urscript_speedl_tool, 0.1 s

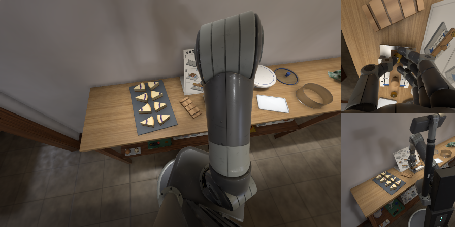R 261 660 487, 0 100 1, -15 -1 99, 6, tips 0 -14 177, 30 6 178, 0 16 180, -30 7 178. Base. Camera 755, 0 88 47, 100 0 0

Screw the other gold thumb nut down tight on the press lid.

speedl(in_tool([0.000, 0.000, 0.000, 0.01, 0.00, 2.23]), a=5)
rq_move(255)
set_thumb([0.000, 0.056, -0.028])
set_index([0.000, -0.025, -0.010])
set_middle([0.000, -0.001, -0.010])
set_ring([0.000, -0.031, -0.010])
set_base([0.000, 0.000, 0.00])
